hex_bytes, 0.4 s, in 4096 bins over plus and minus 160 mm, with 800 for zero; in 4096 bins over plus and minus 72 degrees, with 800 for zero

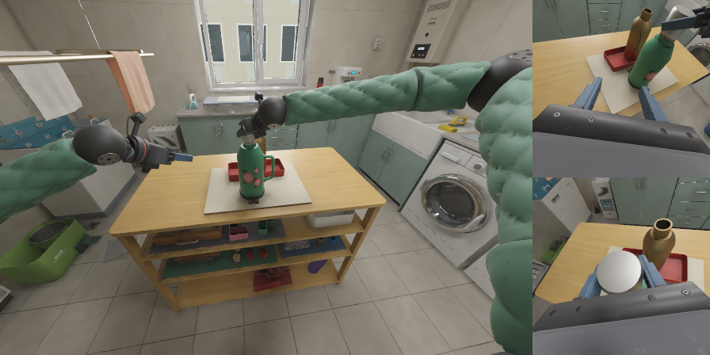R -76 262 677, -46 56 69, 83 0 56, 60. L -281 280 517, 38 53 76, 89 0 -45, 66. Base. Head -8 35. Camera 572, 0 58 81, 100 0 0

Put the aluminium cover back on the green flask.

7497F98828008008007DB7FF7FC804800800800668800800800800800
